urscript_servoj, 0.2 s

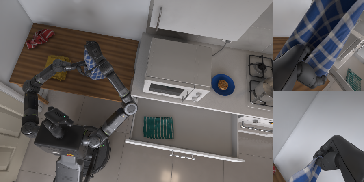R joints 125 40 -65 81 93 -44 15, 591 -95 1341, 55 57 -61, 49 37 79, 0, tips 13 42 124, 21 50 125, 3 47 126, -13 47 122, -28 49 109. L joints 91 23 -53 90 96 -55 60, 522 -91 1103, -38 -81 -44, -90 43 -1, 44, tips 15 -17 124, 21 -76 126, 4 -76 125, -12 -77 121, -28 -79 109. Torso joints 179. Base. Camera -52 -452 2441, 34 0 -94, 14 -99 5
servoj([2.1833, 0.6972, -1.1398, 1.4212, 1.6246, -0.7620, 0.2670]) # right
rq_move(255) # right
set_thumb([0.013, 0.042, 0.124]) # right
set_index([0.021, 0.050, 0.125]) # right
set_middle([0.003, 0.047, 0.126]) # right
set_ring([-0.013, 0.047, 0.122]) # right
set_little([-0.028, 0.049, 0.109]) # right
servoj([1.5874, 0.3968, -0.9304, 1.5746, 1.6672, -0.9576, 1.0422]) # left
rq_move(139) # left
set_thumb([0.015, -0.017, 0.124]) # left
set_index([0.021, -0.076, 0.126]) # left
set_middle([0.004, -0.076, 0.125]) # left
set_ring([-0.012, -0.077, 0.121]) # left
set_little([-0.028, -0.079, 0.109]) # left
set_torso([0.179])
set_base([0.000, 0.000, 0.0000])

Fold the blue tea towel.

set_thumb([0.020, 0.079, 0.103]) # right
set_index([0.019, 0.028, 0.114]) # right
set_middle([0.005, 0.036, 0.119]) # right
set_ring([-0.013, -0.078, 0.121]) # left
set_base([0.000, 0.000, 0.0002])
